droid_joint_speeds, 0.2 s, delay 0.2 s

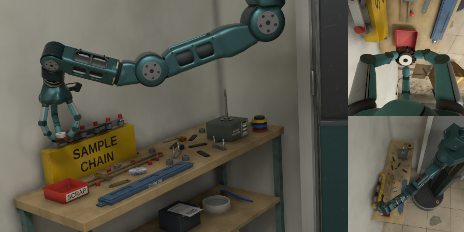R joints -20 67 44 -38 -96 -115, 671 146 197, 0 0 -100, -59 81 0, 42, tips 0 -29 150, 26 15 151, -25 15 151. Torso joints 683. Base. Camera -13 1513 571, 23 -94 -23, -97 -22 -8

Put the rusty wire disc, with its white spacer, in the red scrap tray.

[0.00, -0.02, 0.02, 0.00, 0.00, 0.00, 0.82, 0.000, 0.000, 0.000, 0.000, 0.000, 0.000, 0.000, 0.000, 0.000, -0.070, 0.000, 0.000, 0.00]
